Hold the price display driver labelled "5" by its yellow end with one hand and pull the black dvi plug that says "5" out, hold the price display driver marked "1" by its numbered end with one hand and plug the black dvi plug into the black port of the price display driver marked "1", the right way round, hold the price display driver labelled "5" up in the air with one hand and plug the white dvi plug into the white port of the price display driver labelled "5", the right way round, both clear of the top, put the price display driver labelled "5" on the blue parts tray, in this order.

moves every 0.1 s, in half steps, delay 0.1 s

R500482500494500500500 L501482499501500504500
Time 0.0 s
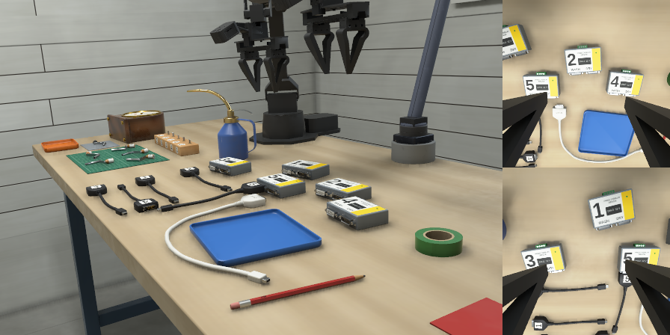C513 R505525532500600501549501413066 L537513479501600499549499413066

R500478500 L500486500507506504500
R500474500493500501500 L497492503513516504500
R500472500 L493510507524532504500
L487530510535550504500
L483540514547564507500
L479542516557572514500
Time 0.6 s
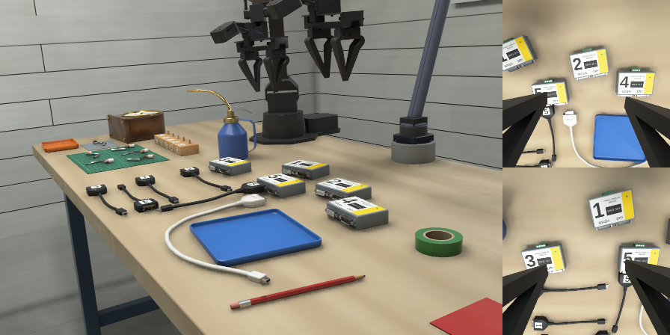C513 R505525532500600501549501413066 L536517481503600508536507407066

R500480492492500503500 L475546517562572523500
R499496476492502506500 L470552518567570532500
R493520453492504511500 L466558520567564541500
R484552428490506518500 L463562520565558551500
R479582405489506525500 L459568521561548561500
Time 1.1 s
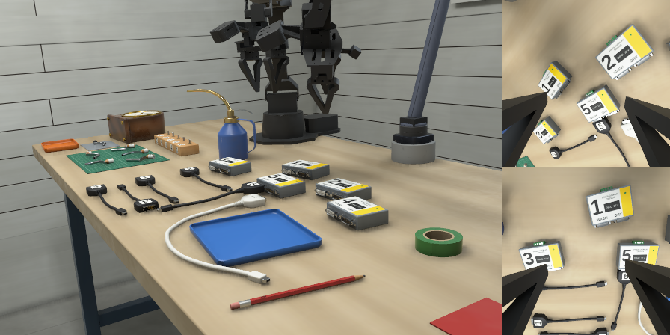C513 R505525530498600500549501413066 L531527484503589545482545412066

R477600387486506531500 L455572520557540571500
R479608380483504531500 L451576518547530581500
R484608380480502531500 L446582514534522588500
R484598388479502527500 L446584511517514590500
R484582400479500524500 L451586510502506586500
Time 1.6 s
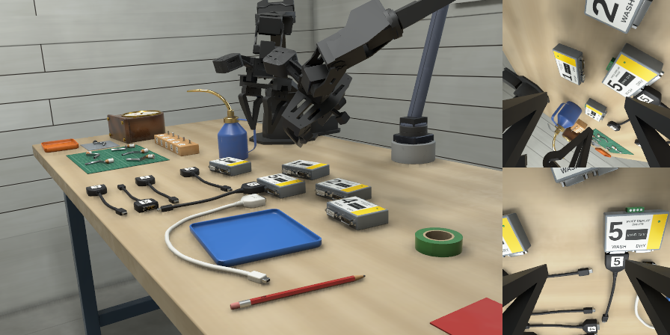C513 R500545512480598494544504410066 L523542489485565575432549445066

R484562417482500518500 L460578506490502572500
R486540438484498516500 L473564501486498554500
R490518456 L484542499489496534500
L492522500
R499490482
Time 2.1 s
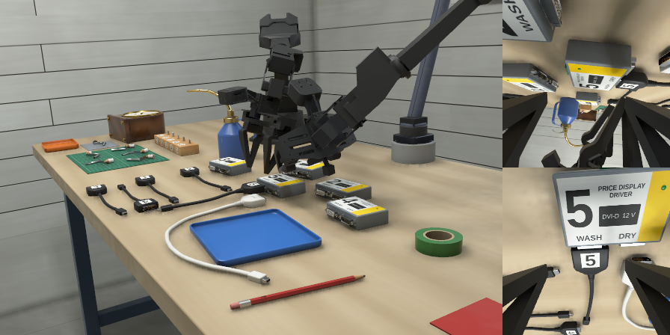C513 R497560498468594486544502410066 L516557490461554574415509448066

L499500501499498501500
hold
hold
R500484489493500501487 L499496501
R497492492496500501500 L490496504500500503500
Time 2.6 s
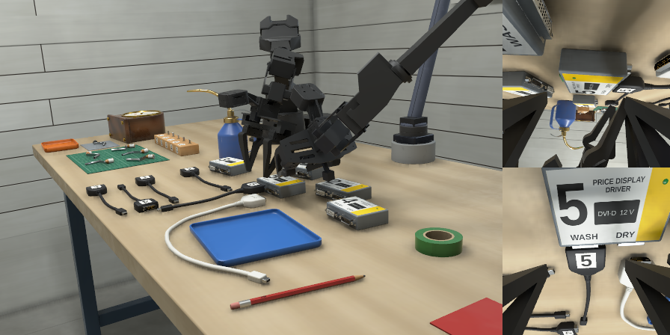C513 R497561497467593486544502410066 L515558490459554573415507447066

R492502494 L483498506501498504500
R489514494497502500500 L477504511
R484522493 L473508513501496507500
R483526492 L475514514
R486522489496502501500 L477516514
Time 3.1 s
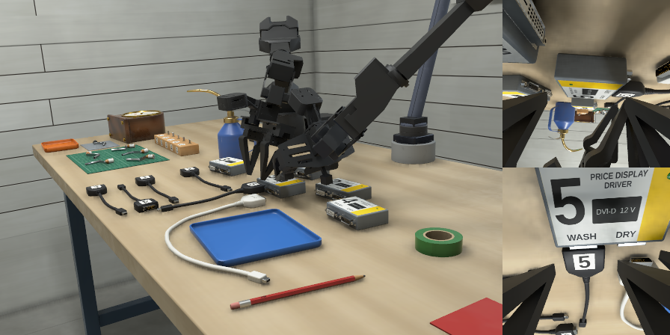C513 R496563496467593485544501410053 L514561491458554573416507447066

R489512486 L482512513
R491500486 L484504510
L487496507
L490496504
hold
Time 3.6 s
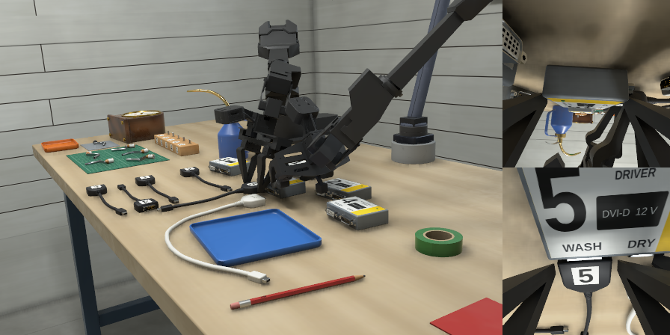C513 R495569496467593486543502410053 L512564492457553573416505446066

hold
R494482489493500501460 L493496501500500503460
R494482489493500501460 L493496501500500503460
R496482490494500500460 L493496501500500503460
R499484490494500500460 L493496501500500503490
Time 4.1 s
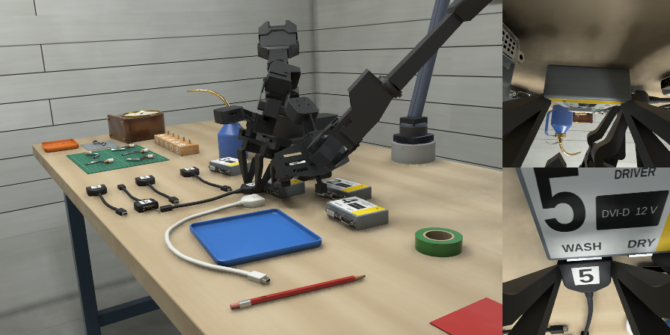C513 R494569495467593485543501410039 L512564492456553573416505446060

L493496501500500503490
L493496501500500503490
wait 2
R492476489493500501500 L499500504500502500500
R480462489492502503500 L508508511499506499500
R463452489489506506500 L521518518496510496500
R443444492487508507500 L534532528494514494500
R428438490484508510500 L544542535493516493500
R415434492486504511500 L550550541493520490500
R408430490484508513500 L555552544
R407430492479522510500 L555554547
R407428492480522511500 L557554548
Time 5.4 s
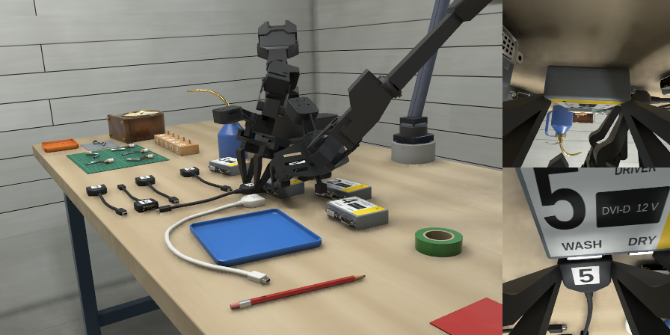C513 R494569495467593485544501410039 L512564492457553573416504446060

R405428493486506514500 L559554548492522489500
R405428493487504513500
R405428493483516511500
hold
R407428494486508514500
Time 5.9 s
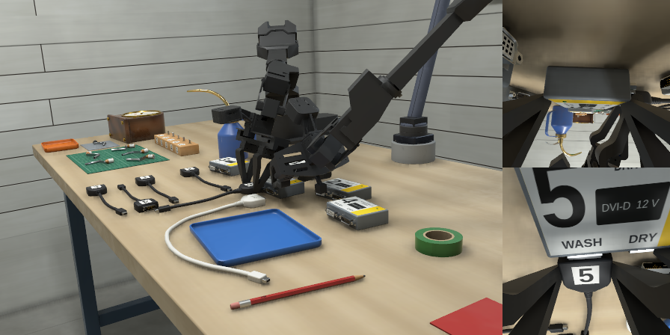C513 R494569495467593484542500409039 L512564492456553573416504446060

hold
R407428494484512513500
R408430496482520510500
hold
R487436484
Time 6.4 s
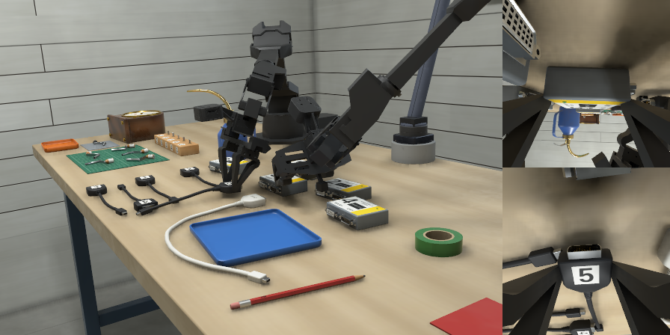C513 R483568496462591486537500407039 L514564495459554574414504450060

hold
hold
R496448487489500503500 L520514511497506497510
R497458492490500501500 L497478500501502504500
R497460492493500501500 L493460496503498506500
L492446492
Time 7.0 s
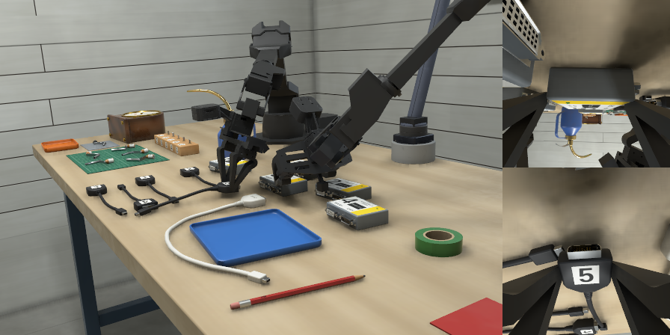C513 R482567496462591485535500406039 L514565496460554574413503451066

L494430489
R499462493 L497412486504498501500
R506470492494498500500 L499396479507494490500
R516480490496498499500 L500388472507490476500
R531484489499498496500 L499388459503480460500
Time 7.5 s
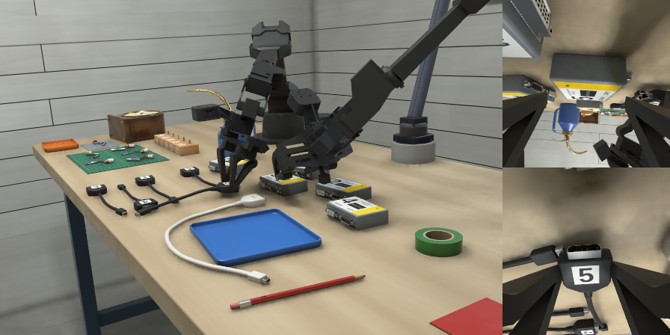C513 R483568497462592486535500406039 L515560494461555574415509449066

R544484487500496494500 L497394449499474453500
R549488487501496493500 L496412451494474458500
R548492486500496492500 L494426458493478470500
R540496486 L493440470493486487500
R525500486
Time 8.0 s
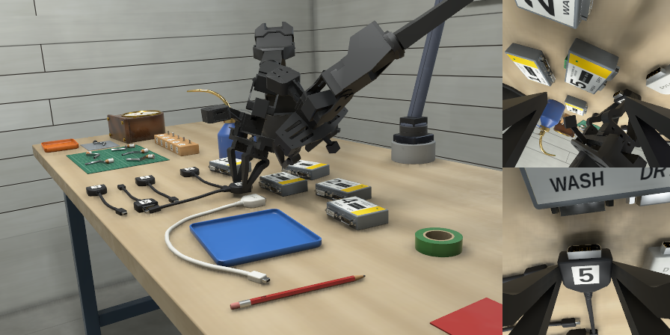C513 R489568496466593487537501407039 L516551485472567568433536436066

R514502489 L490448493500498508500
R506502494497500500500 L490448499
hold
hold
hold
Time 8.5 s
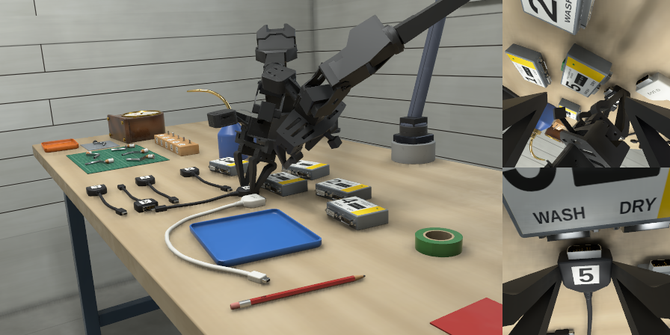C513 R492570495468594487537500407039 L517550483473570566436538433066

R503496497497500500527
R503486494
R506458492492500500500 L489448500
R508424489487498501500
R508402492486494506500
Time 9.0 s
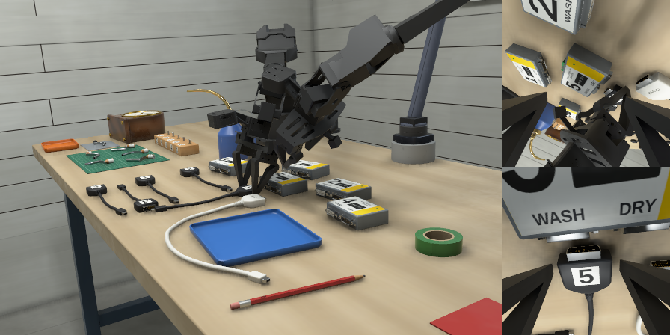C513 R492570495468594487537500407061 L517550483473570566436538433066

R507382499484488513500
R510364510477472525500
R516362521472454537500 L490452501501500510500
R524372530466434545500 L493472504500500506500
R530386535466418548500 L493492507497498497500
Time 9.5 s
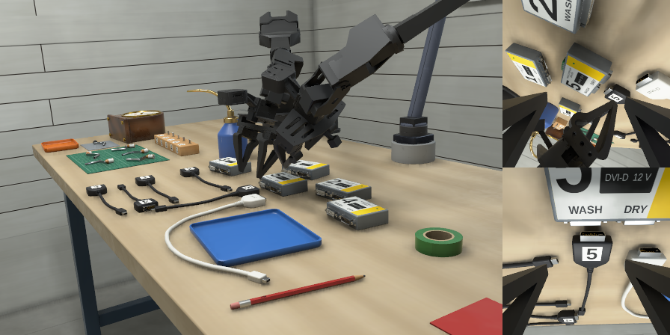C513 R494560498459588477551501414066 L516550483473570566436538433066

R533410544466408545500 L484502516493492484500
R537430548468402538500 L473510524486482469500
R542444554469400531500 L456518533473466456500
R550450555469396523500 L445520538462452451500
R557456562470394516500 L436518541453438456500
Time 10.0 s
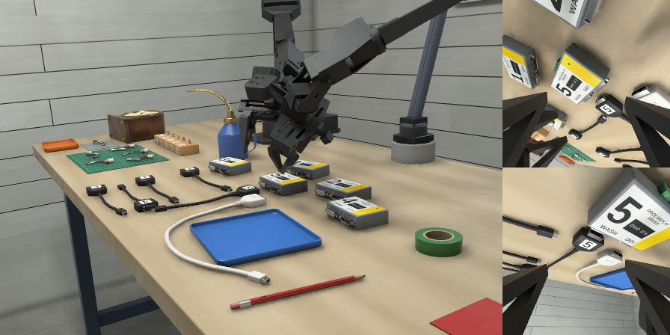C513 R500553507465571439591509458066 L513553486480581556455543422066

R564462566475392509500 L432514540448428468500
R569472572480392500500 L432508537448418484500
R569484578487394493500 L435506534449414497500
R565510582497398486500 L441506531453414510500
R555526581504406482500 L446510528460418517500
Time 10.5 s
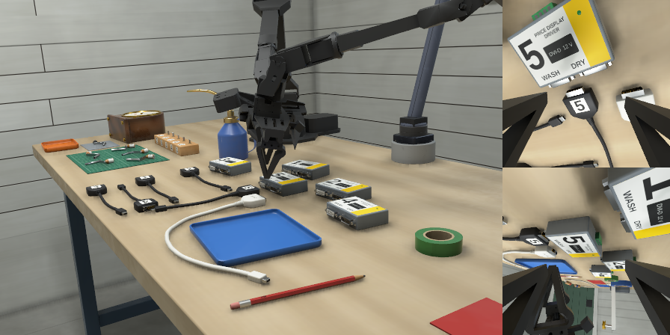C513 R513554520516563424596509527066 L502559492480597515512517402066

R540528571507424482500 L455508523469432523500
R526534559510444484500 L466502517479450521500
R511518537506466489500 L475494511487472516500
L484486507494486511500
hold
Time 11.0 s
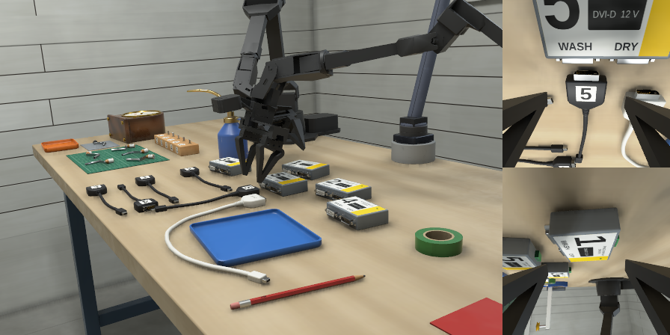C513 R520560532552563442576497565066 L495563496470595487548503413066

hold
R500496489 L490482504500498506487
R503502483 L489488503500498506500
R508510480 L486496503499496507500
R511518477 L483506503500494508500
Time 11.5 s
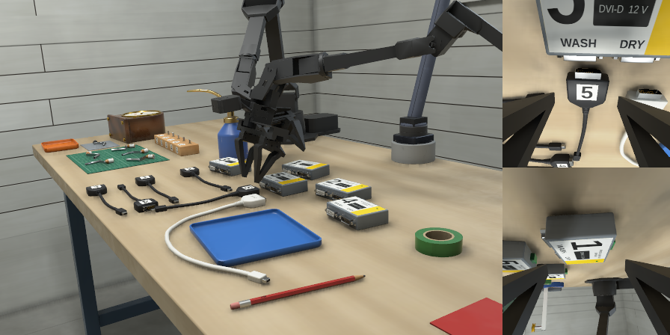C513 R521561532554562443575496566066 L495564495470594485550503414053

R511522477497500500500 L479510501
R510522479 L477510500501496507500
R506518480 L479504499
R503510483 L483496497
R500502486497500500500 L484490499
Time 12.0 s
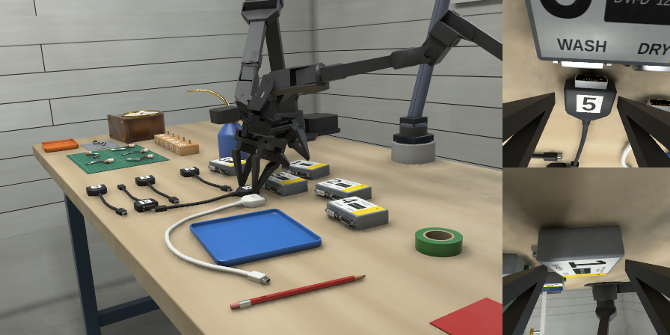C513 R523566530554562444574496567066 L493569495469594484553502415053

L486484500
hold
hold
R499494490497500500460 L487478501501500507460
R500490489497500500460 L487476501501500507460
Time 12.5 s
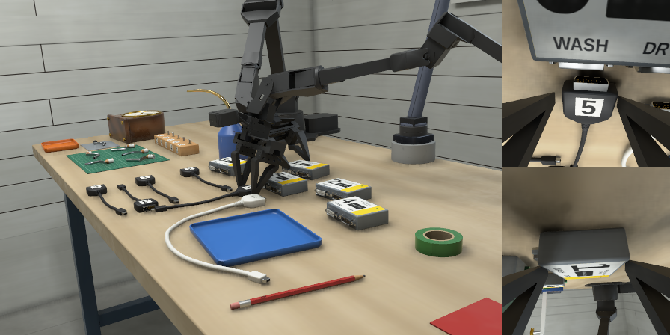C513 R523566530554562443574496567065 L493570495469594483553502415053

R501480490494502500460 L487476501501500507460
R506468494492508503490 L489476503503500506460
R513462499489524500490 L489468503503500506490
R521460507487540499490 L489458503504500507490
R524460516487556499500 L493436507504500507490
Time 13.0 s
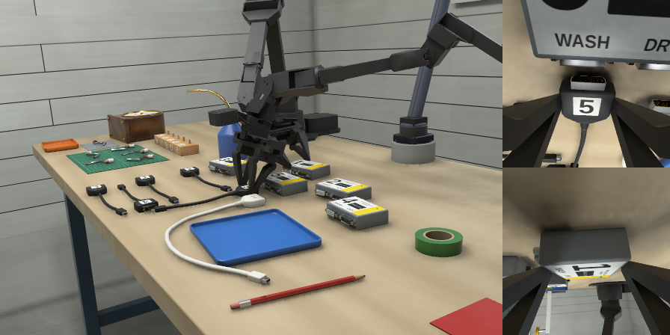C513 R524566530551561439578496562059 L492570495469594483553503415039

R521464524490566499500 L496410513506502511500
R516470530494562500500 L510390533506506511500
R514474528499550499500 L527374558506512511500
R510474521499534499500 L551374588506518511500
R507474510 L572392612506524511500
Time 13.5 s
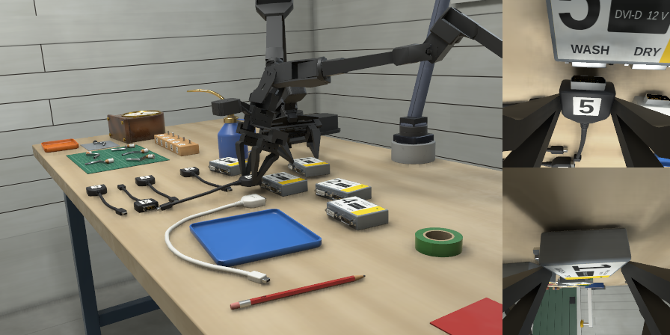C513 R527566535525561425595498530059 L495564498469594484551502414039

L579418619506526511500
L575440612506524511500
R501472496 L559474585503518508500
L541510555501512504500
L523518528501506504500
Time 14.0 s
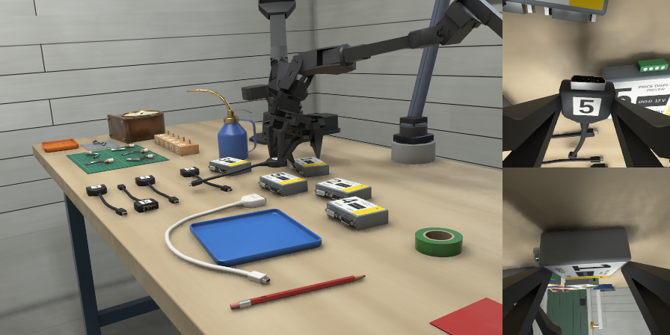C513 R528566536521562424597497524059 L510562517467594488537502407039

L509514514
L500504506
R500472494
L497490503
hold
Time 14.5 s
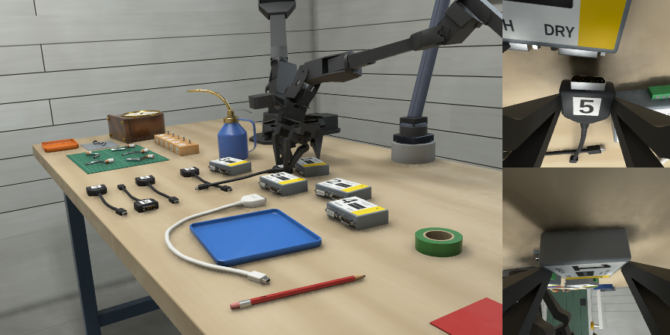C513 R528566536521562424597497524059 L512566520466594489536502407039

hold
R500476494 L499472510503502506500
R500482494494500500500 L499452518506506508500
R500484494 L503446525508508508500
L507450530508508508500
R500484494 L511450528508508508500
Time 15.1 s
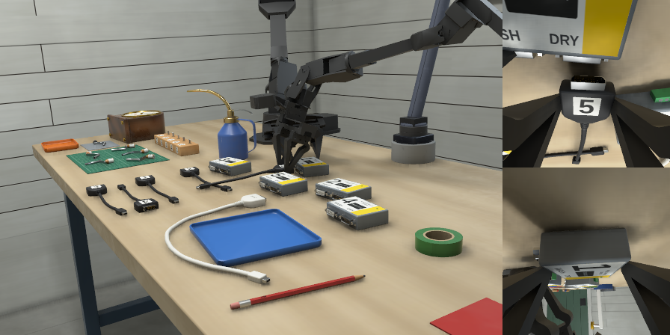C513 R528566536521562424597497524059 L513566521466594490534502406039

R497484494496502499500 L513450527
R494484494 L511466523506506506500
R493484493 L509488517501504501500
L509500514499502499500
R492484492 L510506513
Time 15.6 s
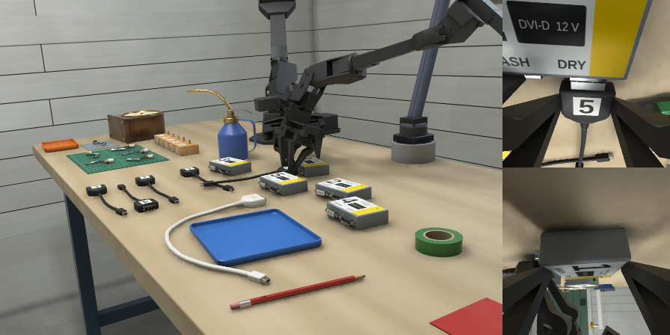C513 R528566536521562424597496524059 L515568523466594491531502405039

R486482489494506500500 L513490521503502500500
R480480486494508497500 L517464534508504503500
R477480486494510497500 L518456538
L518454538510504504500
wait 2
R467474482493512499500 L537462557511506500500
R458470477492516497500 L554470573513508496500
R449466475490520496500 L565472588514510494500
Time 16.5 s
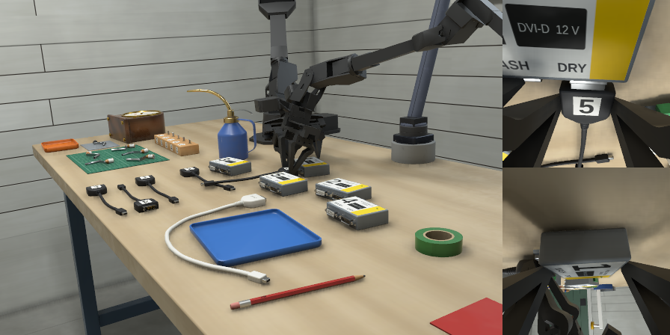C513 R528566536521562424597496524059 L515568523467594490531501405039

R442464473490522496500 L576474599516512493500
R436462473490524496500 L581474606513518493500
R434460473 L585474610513522493500
R434460473490524496500 L585474613516516493500
L585476613517510494500
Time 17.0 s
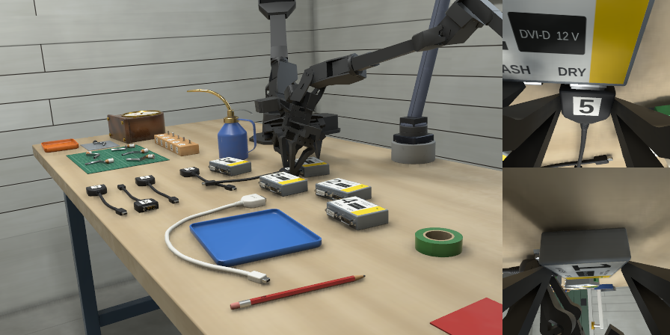C513 R528566536521562424597496523059 L516569523468594490531501405039

L584476614517514494500
L582476613514522494500
L582476613513522496500
L582476613514518494500
L582476613516516496500
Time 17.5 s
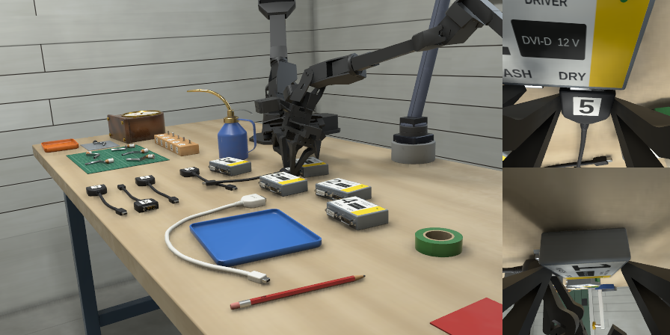C513 R527566536520562424597496523059 L516569523468594491532501405039

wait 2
R458470480493516496500 L554474573510510499500
R479480487494510497500 L527470538507506501500
R493482490494504500500 L509466517504502504500
R506484494494498500500 L493460501504500507500
R513484496496496501500 L483458492503498508500
R517484497496494501500 L476458487504498510500
R510484496494496500500 L483460494
R503482494494498500500 L490462501504500507500
L493462504
hold
R503482494494500500500
hold
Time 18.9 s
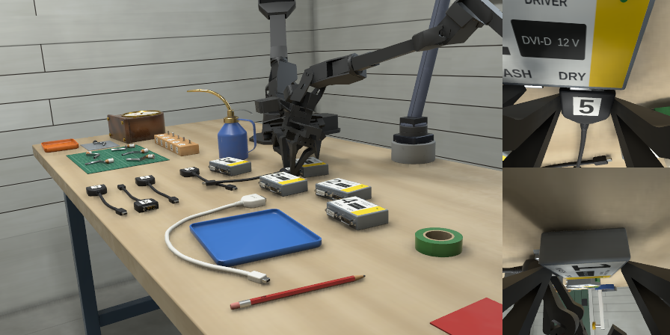C513 R527566536520562424597496523059 L516569523468594490532501405039

hold
L493462504504500507514
L494460506
L494444508506500508500
L494426508507500510500
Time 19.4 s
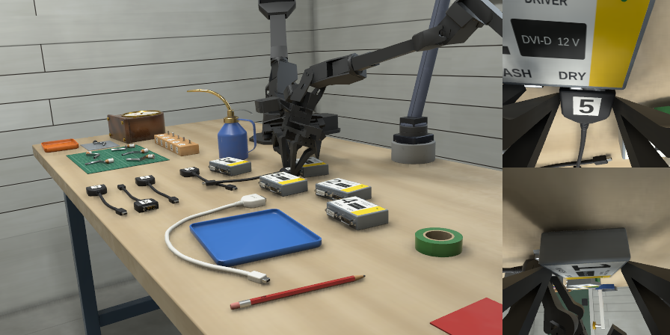C513 R527566536520562424597496523059 L516569523468594490532501405050

L492410500
L489394483506498511500
L474386452506492517500
L460392415506486520500
L445410377503480523500
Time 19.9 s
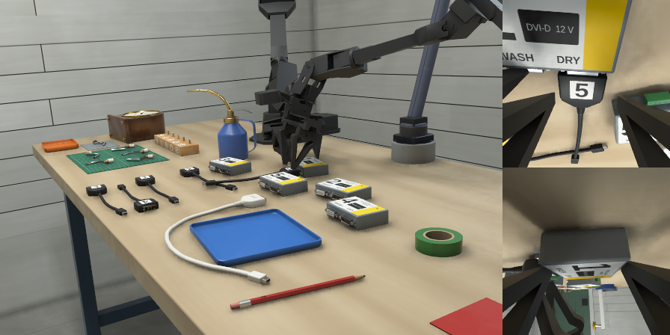C513 R527566536520562424597496523059 L515563521467594490533501406053

L432430353503478525500
L428444343503476525500
L431456346501478524500
L440482364500480517500
L452506387497484511500
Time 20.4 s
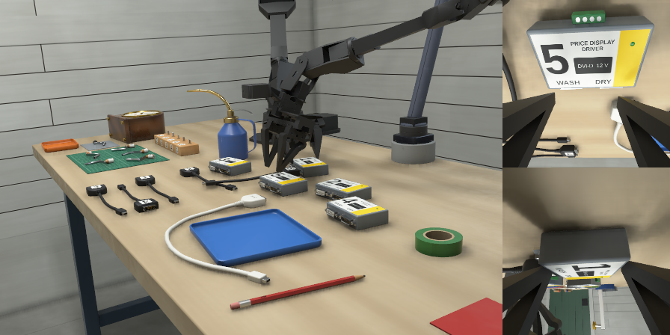C513 R527566536520562424597496523059 L505560495460590483545503411053

L463510418497488508500
L473510445
L484510467
hold
hold
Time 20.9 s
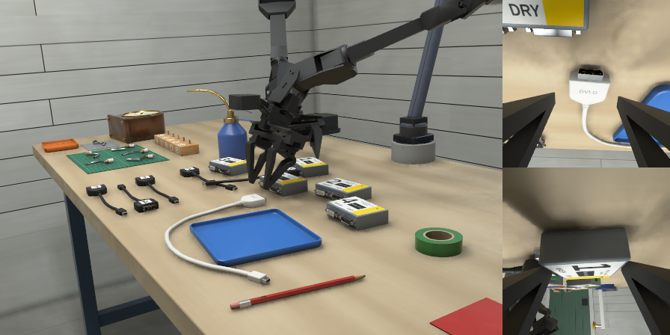C513 R527566536520562424597496523059 L498563479458588478552503415053

hold
L493496499
L489498500501502504500
L483506500501504504500
L476508499503506506500
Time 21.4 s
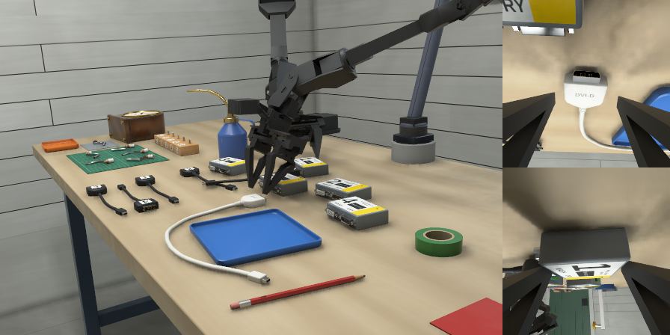C513 R527566536520562424597496523059 L498565479458588478552503415053

L475512497
L473510496501504504500
L475504497
L477496500
L482490501
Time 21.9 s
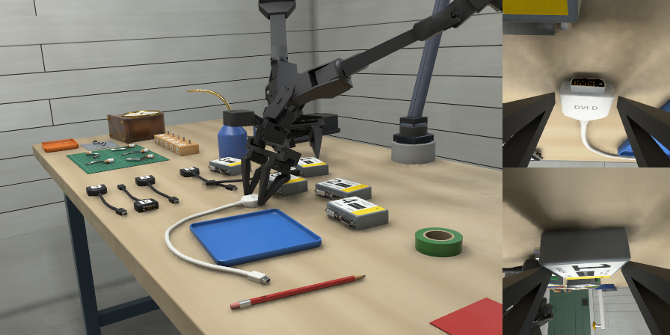C513 R527566536520562424597496523059 L496570478458588479550503413053

L484486501
hold
hold
L487484501500502506460
L489482503500502506460
L489482503501502504460
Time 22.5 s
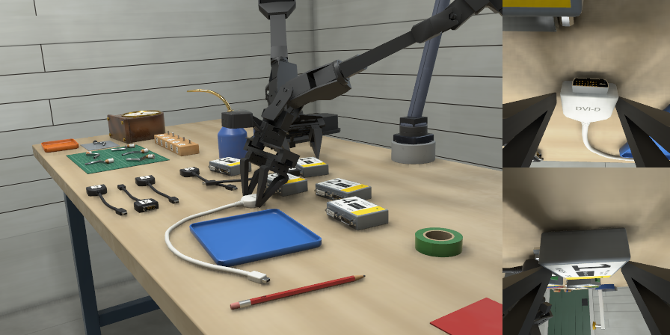C513 R527566536520562424597496523059 L495570478458588479549503413046

L490482504501500504460
hold
hold
L489478511
L487472521503502503500
L472466542503506503500
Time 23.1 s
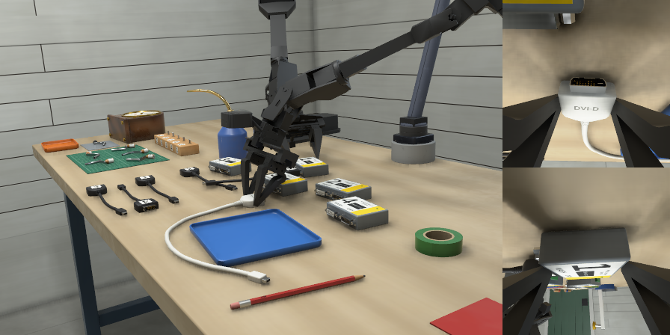C513 R527566536520562424597496523059 L495570478458588479549503413039

L456464564503512503500
L445472575501514504500
L445484578501514504500
L455494565501512504500
L466500548
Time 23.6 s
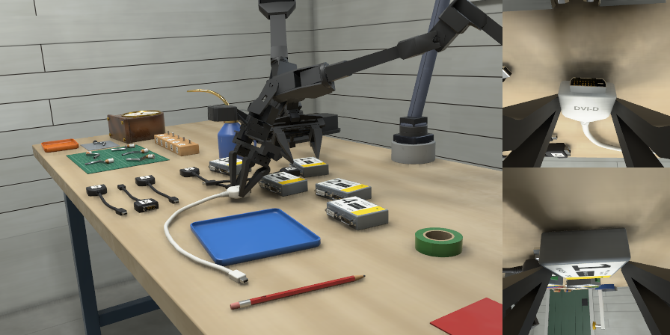C513 R527566536520562424597496523059 L487568488457588482543503410039

L476498530503506506500
L483494520
hold
hold
hold
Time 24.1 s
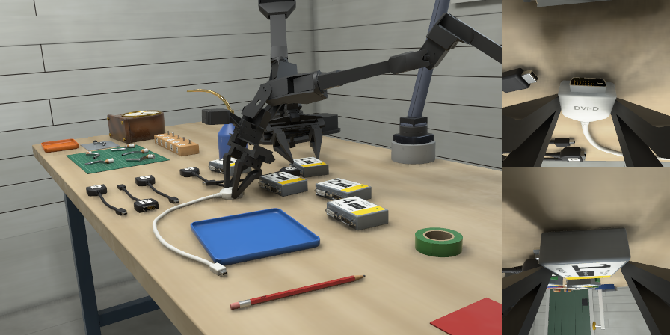C513 R527566536520562424597496523059 L484570492456588484541504409039

hold
R501480493494500500510 L493488513501502504527
R501478493 L490480513503502506500
L489452511504502507500
R500476494 L490422507506500508500
R499466496493500501500 L497406500506504506500
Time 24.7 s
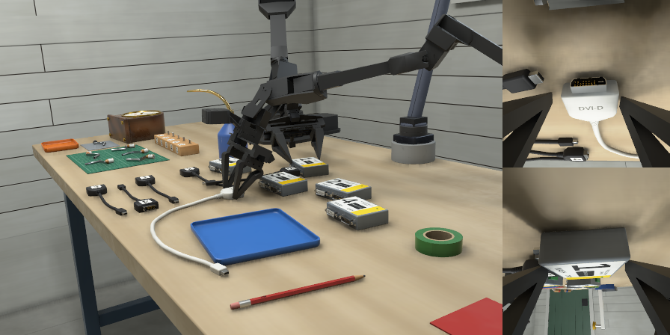C513 R527566536520562424597496523066 L484570493455588484540504409062

R494454497 L506394494507512501500
R486432492492506503500 L517374491514532497500
R473418484494514503500 L533368487521552493500
R450432468507532504500 L545378486528572491500
R431452448517550506500 L552390487533580496500
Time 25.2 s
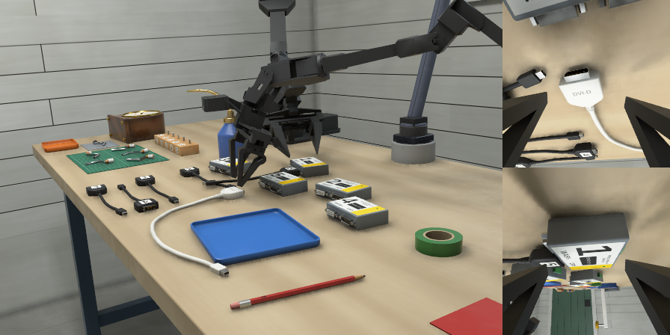C513 R525562537517564425598496519066 L489562492462593496522505403066

R429464444516550507500 L544408490531566503500
R446472452511540506500 L531424494527546507500
R463482463510530501500 L518434499523530511500
R472488469508526500500 L514440500518524513500
R475488469508524500500 L511442500517520514500
